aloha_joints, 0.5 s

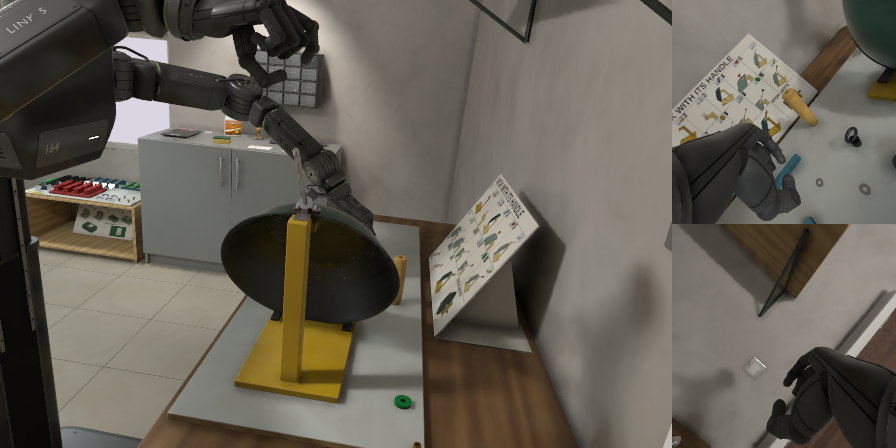R joints 73 59 -42 113 40 -69 45, 601 -281 509, 64 0 -77, 77 0 64, 10, tips 14 23 90, 14 56 92, 5 36 62, -9 34 55, -18 33 50. L joints 82 47 -111 77 64 -25 37, 641 275 101, 7 -2 -100, -97 23 -7, 8, tips 14 -25 91, 15 -54 92, 5 -37 63, -8 -34 56, -18 -33 50. Torso joints 785. Base. Camera 728 -833 538, -12 94 -33, 98 15 8
[1.432, 0.825, -1.929, 1.337, 1.121, -0.444, 0.643, 0.09, 0.014, -0.025, 0.091, 0.015, -0.054, 0.092, 0.005, -0.037, 0.063, -0.008, -0.034, 0.056, -0.018, -0.033, 0.050, 1.281, 1.037, -0.725, 1.980, 0.701, -1.202, 0.777, 0.13, 0.014, 0.023, 0.090, 0.014, 0.056, 0.092, 0.005, 0.036, 0.062, -0.009, 0.034, 0.055, -0.018, 0.033, 0.050, 0.785, 0.000, 0.000, 0.000]

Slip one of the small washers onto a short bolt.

[1.292, 0.670, -1.941, 1.052, 1.350, -0.312, 0.390, 0.09, 0.014, -0.025, 0.091, 0.015, -0.054, 0.092, 0.005, -0.037, 0.062, -0.008, -0.034, 0.056, -0.018, -0.033, 0.050, 1.278, 1.039, -0.725, 1.983, 0.701, -1.200, 0.779, 0.12, 0.014, 0.023, 0.090, 0.014, 0.056, 0.092, 0.005, 0.036, 0.061, -0.009, 0.034, 0.055, -0.018, 0.033, 0.049, 0.786, 0.000, 0.000, 0.000]
